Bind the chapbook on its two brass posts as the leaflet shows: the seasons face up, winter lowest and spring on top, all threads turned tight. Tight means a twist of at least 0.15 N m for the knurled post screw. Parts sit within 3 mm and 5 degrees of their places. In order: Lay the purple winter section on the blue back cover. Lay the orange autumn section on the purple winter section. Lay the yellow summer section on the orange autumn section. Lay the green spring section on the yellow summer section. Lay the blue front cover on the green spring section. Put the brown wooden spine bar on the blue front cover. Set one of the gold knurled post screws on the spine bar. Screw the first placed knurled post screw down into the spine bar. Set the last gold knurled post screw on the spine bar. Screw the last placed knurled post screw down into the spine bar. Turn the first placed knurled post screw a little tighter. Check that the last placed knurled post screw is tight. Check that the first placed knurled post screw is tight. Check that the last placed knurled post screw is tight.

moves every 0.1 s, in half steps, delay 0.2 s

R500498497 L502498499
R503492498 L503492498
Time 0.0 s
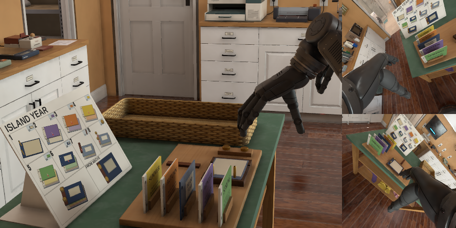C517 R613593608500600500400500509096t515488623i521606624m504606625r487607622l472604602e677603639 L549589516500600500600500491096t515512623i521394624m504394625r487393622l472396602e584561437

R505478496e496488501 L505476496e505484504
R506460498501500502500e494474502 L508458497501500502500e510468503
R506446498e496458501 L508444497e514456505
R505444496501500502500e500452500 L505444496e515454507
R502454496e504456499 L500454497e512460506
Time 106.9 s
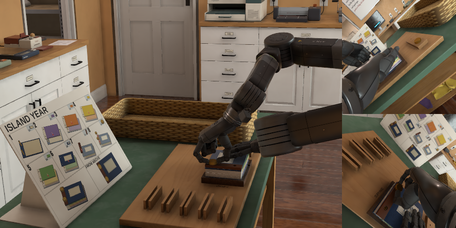C517 R524646609500600500401500516011t517529607i519564608m507545562r490542556l478541551e582578674 L558659625474596513584529455030t555396575i526357597m504347602r482355597l460379588e556600538

R504500498502616498500e459524411
R504500496502614498500e460496407
R504500496502594498500e470482424
R504500496502566498500
R504500498500536498500
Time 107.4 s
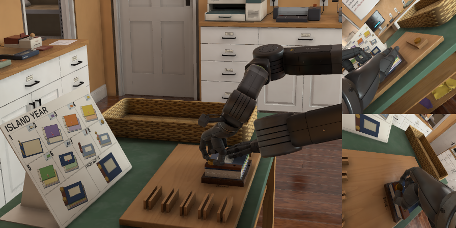C517 R524646608500600499459500591011t517529606i519564608m507545562r490543556l478541551e570582653 L558659625474596513584529455029t555396575i526357597m505347602r482355597l460379588e556600538

R504500498500516498500
hold
hold
R502500498500492500500t501507497i501491496
R502500498500478500500t500502499i500498499e503484510
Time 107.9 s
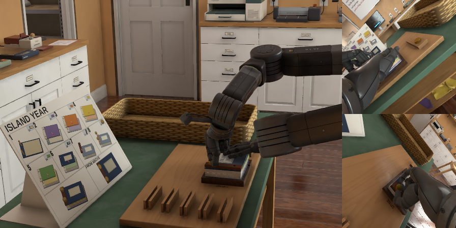C517 R524646608500600500490500600011t517529606i519564608m507545562r490543556l478541551e568582647 L558659625474596513584529455029t555396575i526357597m505347602r482355597l460379588e556600538

R502500498500442500500t500499500i500501500e506456526 Lm499506506
R502500498500406500500t499498500i500502500
R502498500500386498500t499497500i500502500
R502496500500382498500t499497501i500502500
R500496500500380500500t499496500i499505500m500499503r500499502l500499501
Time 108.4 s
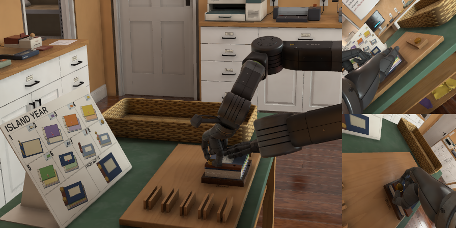C517 R524647608500600500456500590013t518528606i518566608m507545562r490543556l478541551e569575652 L558659625475596514584529455030t555396575i526357597m505347602r482355597l460379588e556600538

R502498498500380502500t500497500i499504500m500499506r500496503l501497503e554480590
R502498498498382502500m500500507r500499505l500498505
R500496498498384500500m500500506r500499503l500499503e552476566 Lm500506507
R500496500498400500500m500500505r500501505l500500502
R498496498498418500500m500499504l500501503
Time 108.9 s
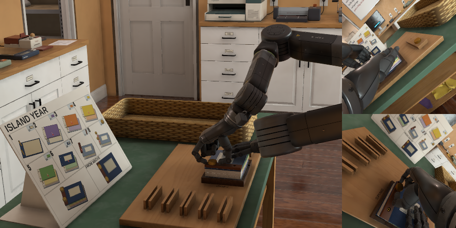C517 R524647608500600501400500508019t517523607i517571608m507544568r490540559l479539554e581570673 L558659625474596513584529455029t555396575i526357597m504347602r482355597l460379588e556600538

R500498496498428500500r500501503
R498496498498436500500m499500502r500500502l500501503
R498496500500444502500
R498496498500448502500m500500501l501500501e500520504 Lm500506506
R500498498500448500500r500499501l501499500e505556514
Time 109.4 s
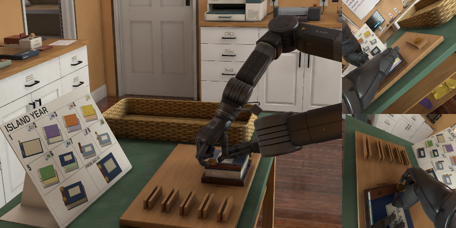C517 R524647608501600500420501439019t517523607i517571608m506543574r490542564l478540558e586564678 L558659625474596513584529455030t555396575i526357597m504347602r482355597l460379588e556600538

R500498498500444500500l501499500e507580515
R502498498500432500500e500594502
R502498498500420500500e491596483
R502498498500406500500t500505500i500494500
R502498498500394500500
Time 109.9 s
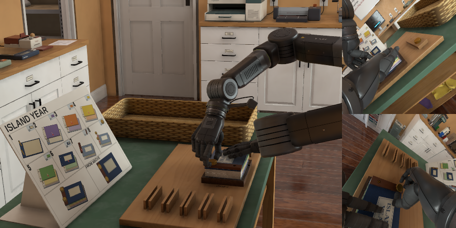C517 R523647608500600501458501409019t517523607i517571608m506544575r490540566l479539559e587577680 L558659625474596513584529455030t555396575i526357597m504347602r482355597l460379588e556600538

R502498496500398500500i500494500
R502498496500424500500i501494500
R502498498500456500500t500497500i501494500
Rt500499499i501498499
R502498500502506502500t500505497i501495496m500500498r500500498l500500499
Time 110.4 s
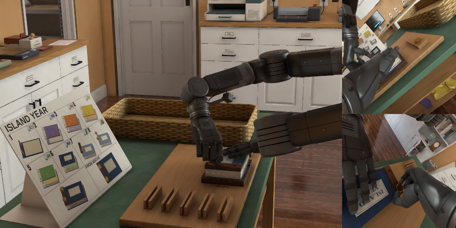C517 R524647608500600499535499406012t517527607i517564609m506543574r490540566l479539559e578589666 L558659625474596514584529455029t555396575i526357597m505347602r482355597l460379588e556600538

R500498500502526502500t501511496i502490494m500500497r500500497l500500497
R500498500502552500500t501511496i502489494m500500497l501500497e526492544
R500498500500582500500t501511496i502486493m500500497r500500497
R502498500500598500500t501512495m500500497r500500497l501501498
R502498500500596500500m500500497l500500498e545466560
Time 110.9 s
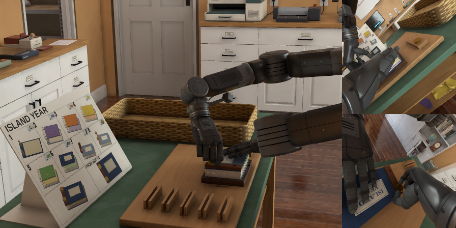C517 R524647608500600500526500404011t517528606i518563608m506544572r490540563l479539557e579588668 L558659625474596513584529455029t555396575i526357597m504347602r482355597l460379588e556600538

R502498500500586500500m500500497r500500497l500500498
R502498500500580502500t501511495m500500497l500500498e520446528
R502500500500574502500m500500497r500501497l500501498
R504500498500568500500e511480513
R504500498500568500500m500500497l500501498
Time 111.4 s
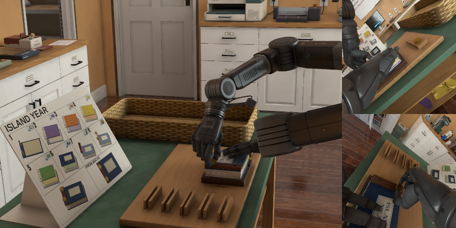C517 R523647608500600501451501413010t518529607i517564608m507544567r490540559l479540554e588580681 L558659625475596513584529455030t555396575i526357597m504347602r482355597l460379588e556600538

R504500498500572500500m500501498r499501499
R504500498500576500500
R502498498500584500500
R502498498502598500500t500511495m500501499r500501499l500501500
R502498498502610500500
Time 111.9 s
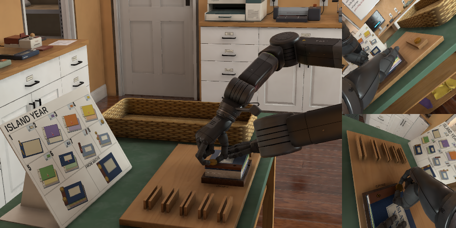C517 R524647608500600500410500457011t518529607i517564609m507544563r490541557l478541551e589578682 L558659625474596513584529455030t555396575i526357597m505347602r482355597l460379588e556600538

R502498498502614502500e448526430
R502498498502616502500
R502498498502614500500e448524410
R504500498502616498500e450512404 Lm499505506
R504500498502616498500e452480404
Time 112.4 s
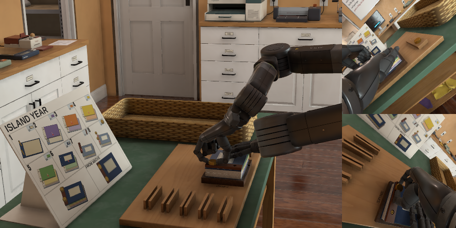C517 R524647608500600499416500554011t517529607i517564609m507545563r490542556l478542551e576587664 L558659625475596513584529455030t555396575i526357597m505347602r482355597l460379588e556600538

R504500496504606498500e458460409
R504498496502578498500e472464434 Ll500501500
R504498498502546498500t501507497i502491496e487476463 Lm499505506
R504498498500512498500t500501500i500498500 Lm499506506l500498497
R502498498500476500500t500499500i500501500e500474506
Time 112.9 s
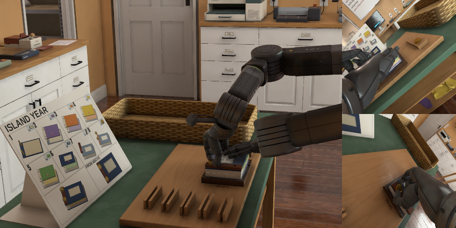C517 R524647608500600500480500598011t517529607i517564609m507545563r490542556l478542551e568582649 L558659625475596513584529455030t555396575i526357597m504346602r482355597l460380588e556600538

R500498498500432500500t500498500i500502500e509454533 Lm499507507l499496495
R500498498500400500500t500497500i500502499 Lm499506506
R502498500500384500500t499497500i499502499
R502498500500380500500t499496500i499505500m500499503r500499502l500499502
R502498500500382500500i499504500m500498507r500499504l501498503
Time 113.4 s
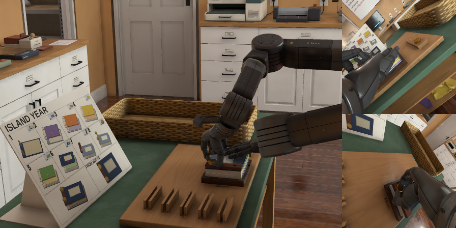C517 R524647608500600500450500587014t517527607i517566609m507545563r490542556l478542551e570574653 L558659625474596514584529455030t555396575i526357597m504347602r482355597l461380589e556600538

R500496498500382500500m500498507l501498506e553482586
R500496498500382500500i500501499m500499507r500499506l500500504
R500496498498390502500m500500505l500500503e547478558
R500498500498406500500r500499505l500500502
R500496500498422500500r500500502
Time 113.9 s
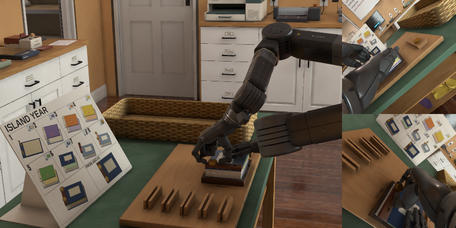C517 R524647608501600501400501492019t516523607i517571608m507543571r490541562l478540557e584568676 L558659625474596513584529455030t555396575i526357597m504347602r482355597l461380589e556600538

R500498498498430500500m500500501r500500502l500500501 Lm500505506
R498496498498438500500l500500501
R496496498498446502500
R498496498500448502500e503534510 Lm500505506
R500498498500448500500l501499501e505564516 Lm500505505
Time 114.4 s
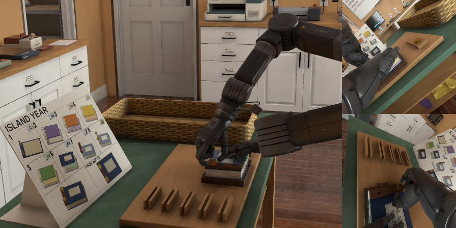C517 R524647608501600500422501437019t516523607i517571608m506543574r490540566l478540558e586563678 L558659625475596513584529455030t555396575i526357597m504346602r482355597l461380589e556600538

R502500498500442500500e505584514 Lm500504504
R502498498500430500500e500596500 Lm499505505
R504500498500418500500t500501500e488596481 Lm499506506
R502498498500406500500t501505499i501495500
R502498496500394500500 Lm500506506
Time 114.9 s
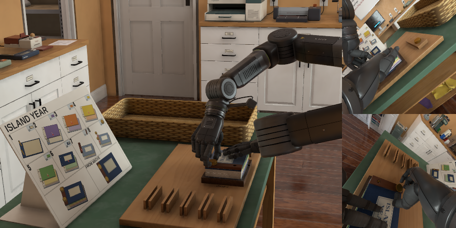C517 R523647608500600500461500408019t516523607i517571608m506543574r490540566l479539560e587578680 L558659625475596513584529455030t555396575i526357597m504346601r482355597l460380588e556600538

R502496496500402500500t501504500i501495500
R502496496500428500500i500495500
R502498498500460500500t499497500i500495500
Rt499498500i499500500
R502498500502496502500t500504498i501497498m500500499r500500499l500500499
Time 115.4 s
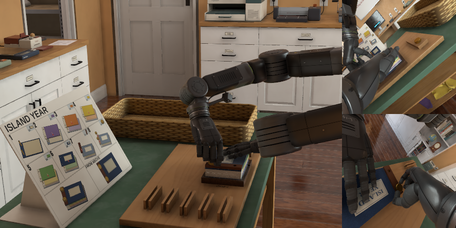C517 R524647608500600499537499407012t518527607i518565608m506543574r490540566l479539560e577588666 L558659625475596513584529455030t555396575i526357597m505347602r482355597l460380588e556600538

Rt501510497i502492496m500500497r500500497l500500497 Lm499506507
Rt501512495i502489494l501500497
Rt500505498i501493497m500500497r500500497
R502498498500502500500t500502499i500496498m500500497r500500497l501501497
R502498498500508500500m500500497r500500497
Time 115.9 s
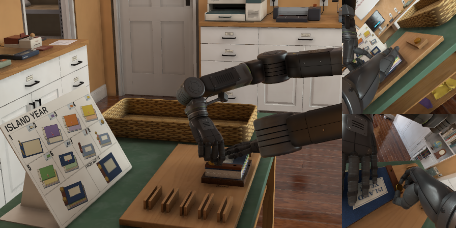C517 R524647608500600500543500410010t517528606i518564607m507543571r490540564l479539557e576588664 L558659625475596513584529455030t555396575i526357597m504346602r482355597l460380588e556600538

R500500498500522500500i501495498m500500497r500500497l500500498
R502500498502542500500m500500497r500500497l500500498e521494536
R502500500502572500500
R502498500500596500500t500503499m500500497r500501497l500501498e550480572 Lm500506506
R502498500498598500500t500504498i501493497
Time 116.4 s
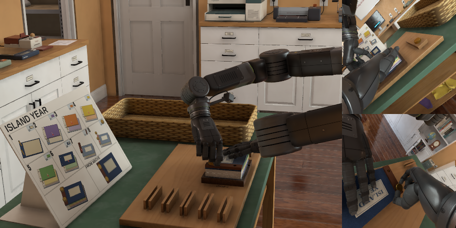C517 R524647608500600500524500403010t517528606i518564607m507543567r490540559l479540553e578588668 L558659625474596513584529455030t555396575i526357597m504346602r482355597l460380588e556600538

R502498500500590500500t500506497i501492496m500501498e534456545
R502500498500582500500t501507496i502490495r499501499l500501499
R502500498500574502500t501508496i502489495m500501499
R502500498500566502500t501509496m500501499r500501499l500501499e507452509
R502500498500562500500i502488494r500502499
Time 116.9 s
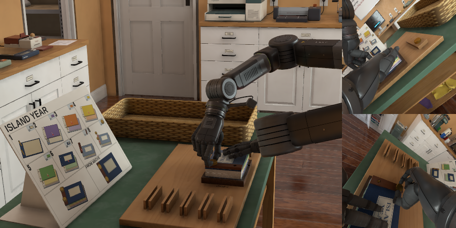C517 R524647608500600500443500418011t517529606i518564607m507544564r490541557l478541551e589578682 L558659625475596513584529455030t555396575i526357597m504347602r482355597l460380588e556600538

R502500498500566500500
R502500498500572500500
R502500498500574500500e489512489
R502500498500584500500
R502500498502600500500
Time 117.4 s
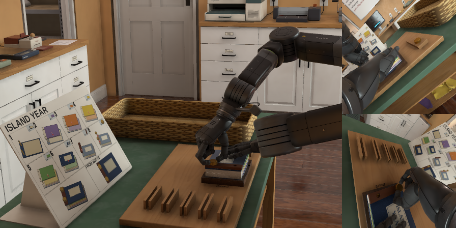C517 R524647608500600500407500462011t517529606i518564608m507545563r490543556l478542551e588574681 L558659625475596513584529455030t555396575i526357597m504347602r482355597l460380588e556600538

R502498498502612500500e451522440
R502498498502614500500
R502498498502616500500e445522414
R502498498502616500500
R502500498502616500500e456524409
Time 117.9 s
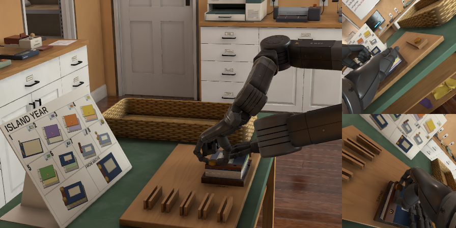C517 R524647608500600499409500542011t517529606i518564608m507545563r490543556l478542551e579579671 L558659625474596513584529455030t555396575i526357597m504347602r482355597l460380588e556600538

R502500498502614498500e460496407
R502498498502598498500e467482416
R502498498502570498500t501509497i502489495
R502498498502536498500t501504498i501494498
R502498498502506498500t501500500i500499500
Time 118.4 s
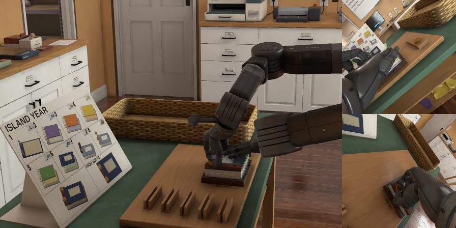C517 R524647608499600500478500597011t517529606i518564608m507545563r490543556l478542551e569580650 L558659625475596513584529455030t555396575i526357597m504347602r482355597l460380588e556600538

R502498498500464498500t501499500i500501500e503468516
R500498500500420500500t500498500i500502500e512448543
R502498500500392500500t500497500i500502499
R502500500500384500500t499496501i499503500 Lm499506507
R502498500500384500500t499496500i499504500m500499505r500499502l500499501
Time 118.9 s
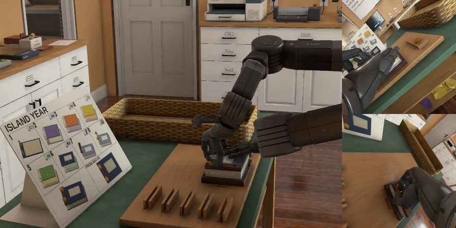C517 R524647608500600500444500583014t517527606i518566608m507545563r490543556l478542551e570574654 L558659625474596513584529455030t555396575i526357597m505347602r482355597l460380588e556600538

R502498500500382500500t500498500m500498507r500498506l501498505
R500496500500380500500m500498508r500499504l500499504e555482584 Lm500506506
R500496500500380500500m500500506r500499503l500499503 Lm500505506
R500496498498394502500m500501504r500498504l501498503e542476551
R500498498498410500500l501498503 Lm500505505
